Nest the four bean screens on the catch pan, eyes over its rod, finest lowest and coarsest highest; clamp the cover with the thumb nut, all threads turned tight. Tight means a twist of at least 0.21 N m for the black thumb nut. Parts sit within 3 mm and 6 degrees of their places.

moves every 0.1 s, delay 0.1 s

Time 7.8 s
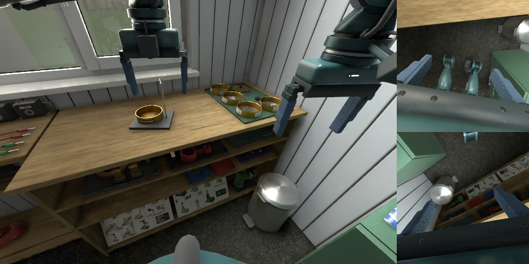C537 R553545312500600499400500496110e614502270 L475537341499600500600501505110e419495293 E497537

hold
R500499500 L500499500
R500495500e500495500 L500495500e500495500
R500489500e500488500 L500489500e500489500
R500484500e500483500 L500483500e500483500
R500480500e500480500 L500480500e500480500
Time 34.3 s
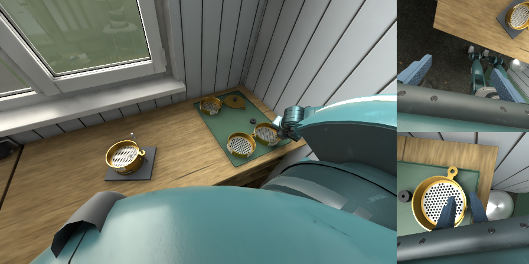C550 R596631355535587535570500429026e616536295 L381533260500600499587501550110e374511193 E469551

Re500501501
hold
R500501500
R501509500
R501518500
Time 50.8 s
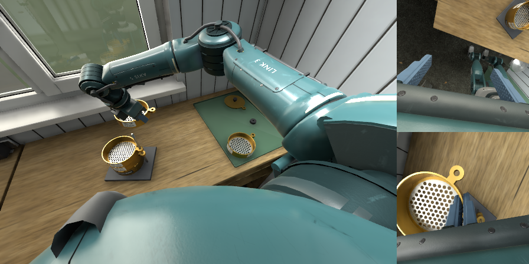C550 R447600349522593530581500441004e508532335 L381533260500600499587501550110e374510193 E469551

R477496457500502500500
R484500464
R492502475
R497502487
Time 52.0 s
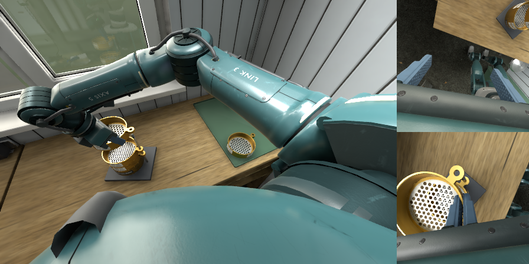C550 R436599325523593530579500439004e495533327 L381533260500600499587501550110e374510193 E469551

R500501496
R500502498
R500502499
R500503500
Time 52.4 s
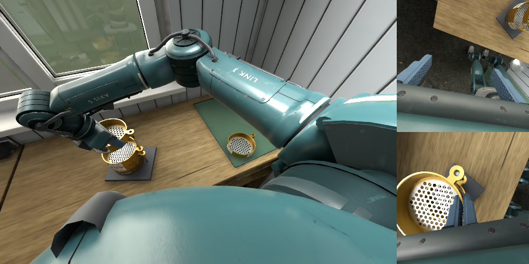C550 R437600323523593529579500439004e495533326 L381533260500600499587501550110e374510193 E469551

R500504500
R500505500
R500507500
R500512500
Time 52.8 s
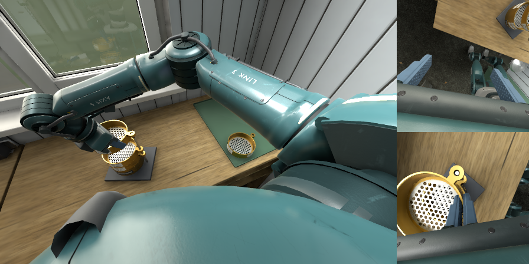C550 R437602323523593529579500439004e494534326 L381533260500600499587501550110e374510193 E469551

R500517500
R500521500
R499523500
R499520500
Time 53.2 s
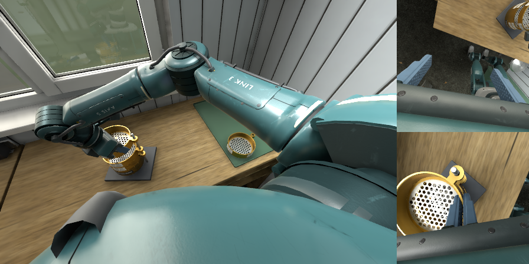C550 R437610323523593529579500439004e494538326 L381533260500600499587501550110e374510193 E469551

R500515500
R500511500
R500509500
hold
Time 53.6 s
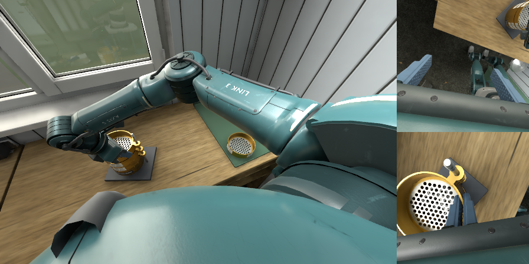C550 R437616323523593529579500439004e493542325 L381533260500600499587501550110e374510193 E469551

hold
R500500500
hold
R500501500500500500522
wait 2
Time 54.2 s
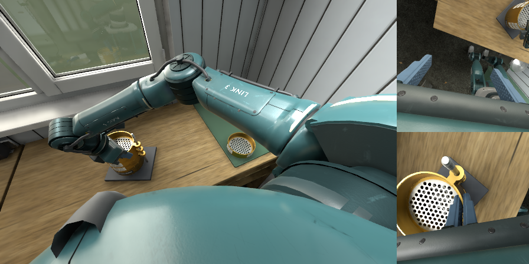C550 R437617323523593530579500439007e493543325 L381533260500600499587501550110e374510193 E469551

hold
hold
hold
R500485500
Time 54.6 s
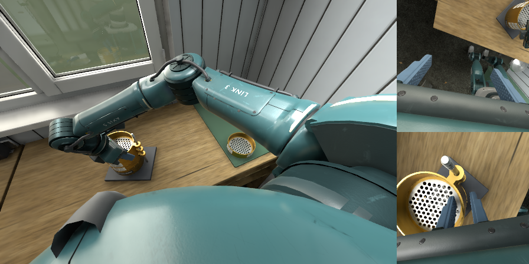C550 R437617323523593530579500439026e493543325 L381533260500600499587501550110e374510193 E469551

R505472499500499500500
R523473497500497500500
R543484496500496500500
R553494500500495500500
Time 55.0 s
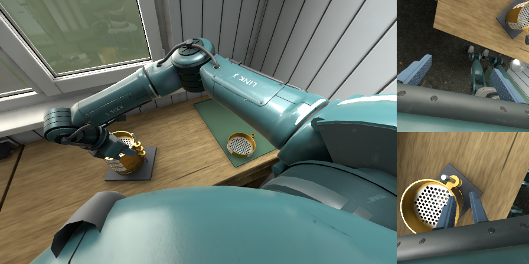C550 R443608322522593531581500441026e497538328 L381533260500600499587501550110e374510193 E469551

R555501505500494499500
R554507508499493499500
R553510510499493499500
R553512512500493499500
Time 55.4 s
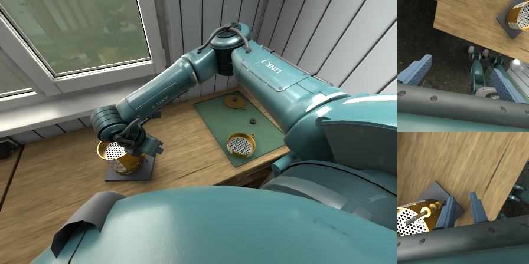C550 R466609324518593532586500450026e516534339 L381533260500600499587501550110e374510193 E469551

R552512513500492500500e549498511
R551512514500492500500e551496508
R551512514500492499500e554498505
R551512515500491499500e555500500
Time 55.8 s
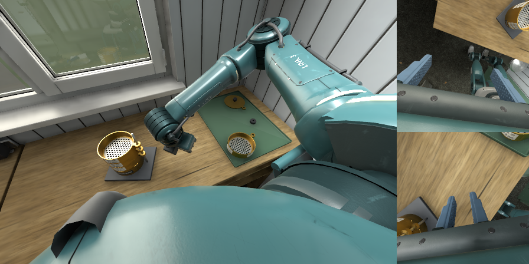C550 R488614329514593534592501460026e538533344 L381533260500600499587501550110e374510193 E469551

R551512515500491500500e559500495
R551512515500492500500e564507489
R550512514500492500500e569513482
R550513514500492500500e571516472
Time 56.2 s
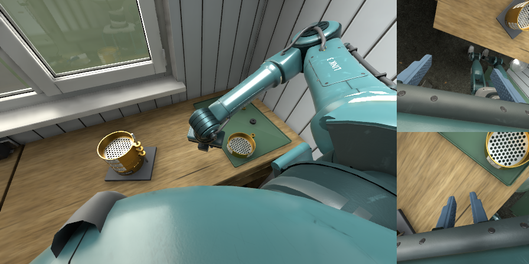C550 R511619335510593536596500472026e564534342 L381533260500600499587501550110e374510193 E469551

R550513515500492500500e570516463
R551512516501492500500e565511456
R552512516501492500500e557505451
R551513515500493500500
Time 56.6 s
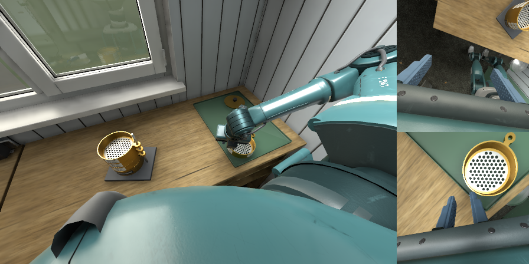C550 R533625342505593537599501484026e594540327 L381533260500600499587501550110e374510193 E469551

R551512515501494499500
R549512514501494500500
R546511514500495500500
R537509511
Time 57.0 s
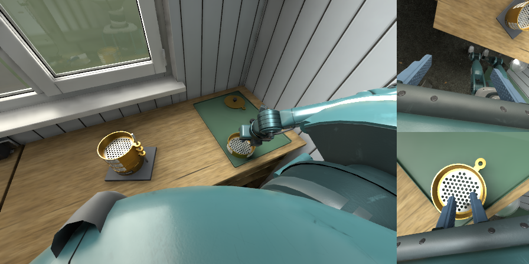C550 R554630347502593537600500494026e611539307 L381533260500600499587501550110e374510193 E469551

R526506508
R514503504
hold
hold
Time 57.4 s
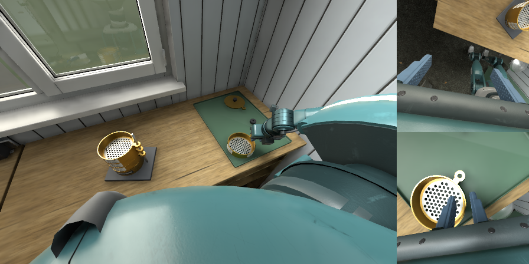C550 R564632350502593537600500495026e615538299 L381533260500600499587501550110e374510193 E469551

hold
hold
R500510501500499500500
R501519501
R501522501
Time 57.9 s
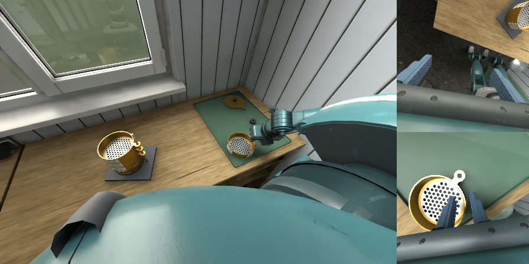C550 R564635350501593537600500496026e615538300 L381533260500600499587501550110e374510193 E469551

R500519500
R500515500
R500511499
R500506500
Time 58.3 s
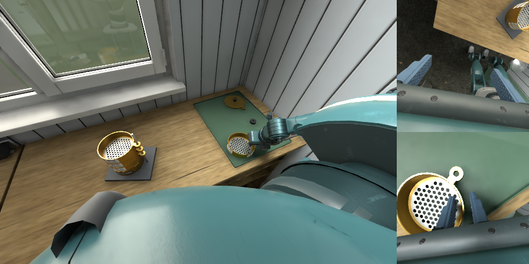C550 R564643350502593537600500496026e611539306 L381533260500600499587501550110e374510193 E469551

hold
hold
R500500500500500500474
hold
hold
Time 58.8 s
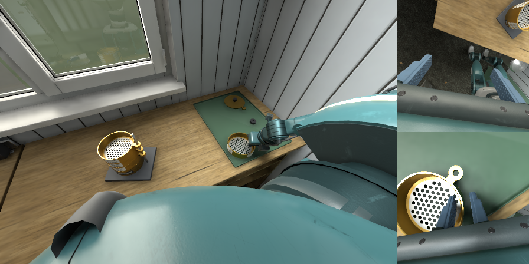C550 R564644350501593537600500496025e611540307 L381533260500600499587501550110e374510193 E469551

hold
hold
hold
hold
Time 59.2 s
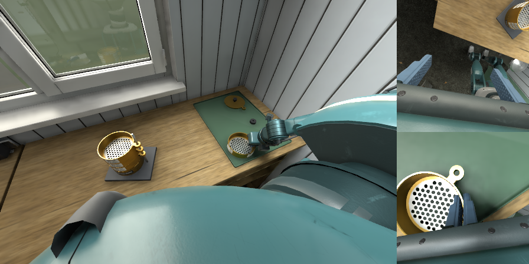C550 R564644350502593537600500496004e611540307 L381533260500600499587501550110e374510193 E469551

hold
R492491500
R482482500500501500500
R467477500500503500500
R455478500500505501500
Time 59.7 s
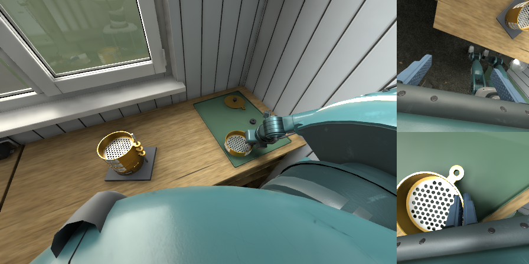C550 R561640350502593537600500495004e610540307 L381533260500600499587501550110e374510193 E469551

R450479500500505501500
R450480500500506500500
R450480499500506500500
R450480499500506501500
